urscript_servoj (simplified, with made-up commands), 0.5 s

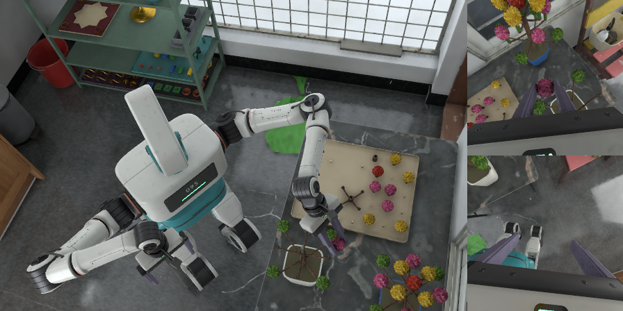R joints 147 50 -106 118 -45 98 -113, 300 -199 328, 0 0 -100, 0 -100 0, 128. L joints 118 45 -100 100 -95 81 -120, 577 226 271, 50 4 -87, 9 -100 0, 40. Torso joints 245. Base. Camera 865 -186 1671, -47 23 -85, 63 76 -14
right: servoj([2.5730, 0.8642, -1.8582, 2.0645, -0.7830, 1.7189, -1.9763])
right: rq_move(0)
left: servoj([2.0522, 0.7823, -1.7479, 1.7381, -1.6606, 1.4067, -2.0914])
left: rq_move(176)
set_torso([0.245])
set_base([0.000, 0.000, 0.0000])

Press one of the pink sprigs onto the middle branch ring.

right: servoj([2.5738, 0.8657, -1.8576, 2.0642, -0.7824, 1.7195, -1.9772])
left: servoj([2.0462, 0.6942, -1.7307, 1.7249, -1.6581, 1.4205, -2.0185])
left: rq_move(195)
set_base([0.000, 0.000, -0.0001])
